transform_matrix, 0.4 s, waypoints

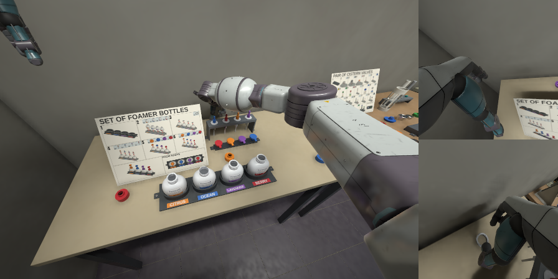R 954 -271 44, 0 0 -100, 50 -86 0, 30, tips 24 23 135, 24 93 136, 8 54 92. L 700 300 502, -2 0 -100, -85 -52 1, 119, tips 21 14 152, 30 -130 154, 6 -130 154. Base. Head -14 44. Camera 214 -20 581, 70 -18 -69, -25 -97 0
right matrix: 0.864 0.503 -0.001 0.954 0.503 -0.864 -0.001 -0.271 -0.001 0.000 -1.000 0.044; gripper: 0.030; thumb: 0.024 0.023 0.135; index: 0.024 0.093 0.136; middle: 0.008 0.054 0.092
left matrix: 0.520 -0.854 -0.015 0.700 -0.854 -0.520 0.000 0.300 -0.008 0.013 -1.000 0.502; gripper: 0.119; thumb: 0.021 0.014 0.152; index: 0.030 -0.130 0.154; middle: 0.006 -0.130 0.154
base: 0.000 0.000 0.000
head: -0.251 0.761

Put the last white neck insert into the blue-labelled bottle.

right matrix: 0.864 0.503 -0.001 0.953 0.503 -0.864 0.000 -0.272 -0.001 0.000 -1.000 0.000; gripper: 0.029; thumb: 0.024 0.024 0.134; index: 0.024 0.091 0.136
